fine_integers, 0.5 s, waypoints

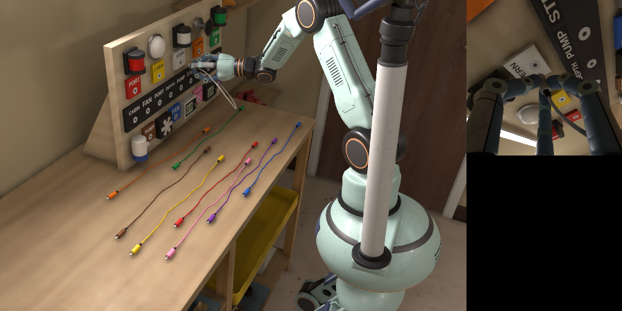R 631 -214 262, 97 21 -13, -24 84 -48, 8, tips 0 -13 144, 9 6 143, -9 7 144. Base. Camera -104 1043 877, 34 -76 -56, -90 -44 4
63125,-21353,26207,-5944,15965,-2175,771,0,-1330,14362,919,627,14297,-898,661,14353,0,0,0

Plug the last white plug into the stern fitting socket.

65196,-21419,26503,-6576,16375,-1586,2926,0,1216,12614,-2527,-1075,11151,2500,-1193,11103,24,-2,3
